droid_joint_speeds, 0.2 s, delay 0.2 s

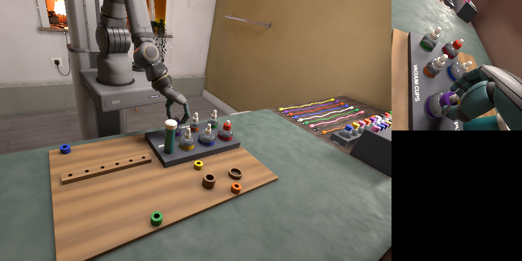R joints -7 8 -6 141 92 21 -122, 397 79 832, 0 0 -100, 80 60 0, 27, tips 13 20 105, 19 60 106, 4 59 105. Torso joints 496. Base. Camera 919 -292 1177, -64 57 -51, 60 79 13

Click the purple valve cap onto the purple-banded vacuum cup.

[0.00, 0.00, 0.00, 0.00, 0.00, 0.00, 0.00, 0.64, 0.000, 0.000, 0.000, 0.000, 0.000, 0.000, 0.000, 0.006, 0.005, 0.000, 0.000, 0.000, 0.00]
